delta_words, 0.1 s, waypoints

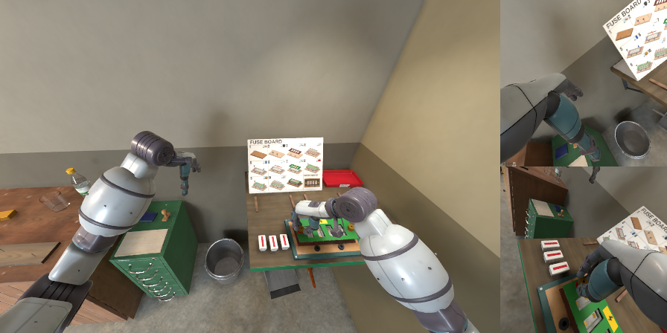R 208 598 381, 1 100 -1, -70 1 72, 13, tips 21 42 153, 34 74 155, 9 76 155. L -251 473 531, 0 100 0, -8 0 -100, 119, tips 21 13 152, 30 -130 154, 6 -130 154. Base. Camera 684, 0 61 80, 100 0 0

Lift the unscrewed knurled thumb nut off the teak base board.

R left 1 down 1 tipaway 0 close 12t501512497i499494498m500494497 L left 1 tipaway 0 B500500500
